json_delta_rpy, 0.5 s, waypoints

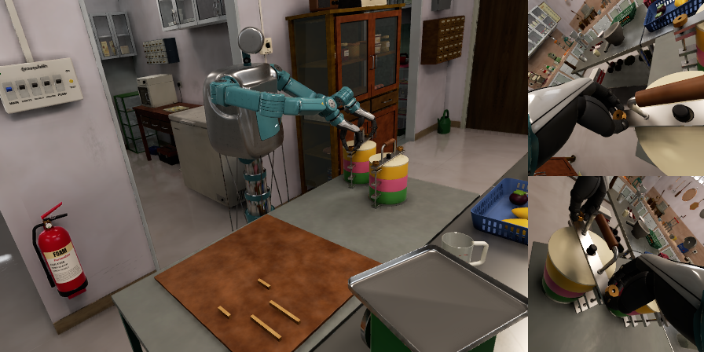R 545 -18 198, -1 0 -100, 89 45 -1, 17, tips 14 31 124, 24 64 125, 6 63 125. L 565 181 199, 0 0 -100, -89 -45 0, 17, tips 16 -31 124, 24 -62 125, 6 -64 125. Base. Camera 985 -1461 714, -50 78 -38, 86 49 -11

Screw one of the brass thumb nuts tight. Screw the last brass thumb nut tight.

{"right": {"position": {"x": 1.0, "y": 1.3, "z": 1.2}, "rotation": {"roll": 0.2, "pitch": -0.5, "yaw": -62.0}, "grip": 0.02, "thumb": {"thumb_x": 2.1, "thumb_y": 11.5, "thumb_z": -3.3}, "index": {"index_x": -1.1, "index_y": -8.7, "index_z": -2.7}, "middle": {"middle_x": 0.0, "middle_y": -6.5, "middle_z": -2.1}}, "left": {"position": {"x": -0.6, "y": 1.1, "z": -0.2}, "rotation": {"roll": -0.1, "pitch": 0.3, "yaw": -61.9}, "grip": 0.02, "thumb": {"thumb_x": -0.9, "thumb_y": -13.4, "thumb_z": -4.1}, "index": {"index_x": -1.1, "index_y": 6.6, "index_z": -1.8}, "middle": {"middle_x": -0.1, "middle_y": 6.9, "middle_z": -1.9}}}
